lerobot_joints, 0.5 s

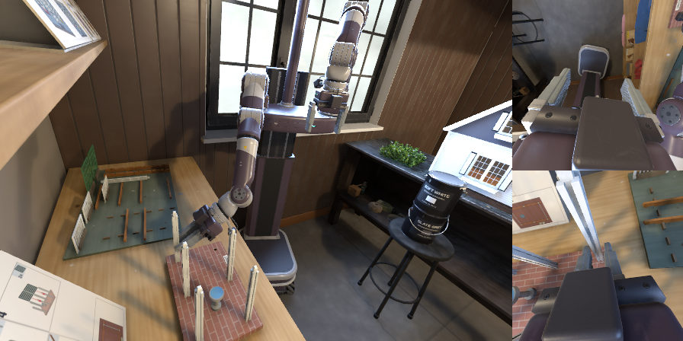R joints 10 84 34 19 -82 46 125, 607 -445 927, 27 -77 -57, -94 -33 0, 25. L joints -28 21 5 99 0 55 28, 415 1 1243, 0 0 -100, 0 -100 0, 94. Torso joints 897. Base. Camera 1124 -351 1448, -87 17 -46, 14 98 11
{"right_j1.pos": 9.7, "right_j2.pos": 84.2, "right_j3.pos": 34.1, "right_j4.pos": 18.6, "right_j5.pos": -82.2, "right_j6.pos": 46.4, "right_j7.pos": 124.6, "right_grip.pos": 27, "left_j1.pos": -28.0, "left_j2.pos": 21.1, "left_j3.pos": 4.9, "left_j4.pos": 99.3, "left_j5.pos": 0.0, "left_j6.pos": 54.7, "left_j7.pos": 28.1, "left_grip.pos": 100, "t1.pos": 896.8, "forward.pos": 0.0, "left.pos": 0.0, "turn_left.pos": 0.0}

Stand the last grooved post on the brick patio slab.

{"right_j1.pos": 7.2, "right_j2.pos": 74.4, "right_j3.pos": 42.1, "right_j4.pos": 22.7, "right_j5.pos": -80.6, "right_j6.pos": 47.7, "right_j7.pos": 127.1, "right_grip.pos": 27, "left_j1.pos": -28.1, "left_j2.pos": 21.0, "left_j3.pos": 4.9, "left_j4.pos": 99.4, "left_j5.pos": -0.1, "left_j6.pos": 54.7, "left_j7.pos": 28.1, "left_grip.pos": 100, "t1.pos": 896.8, "forward.pos": 0.0, "left.pos": 0.0, "turn_left.pos": 0.0}
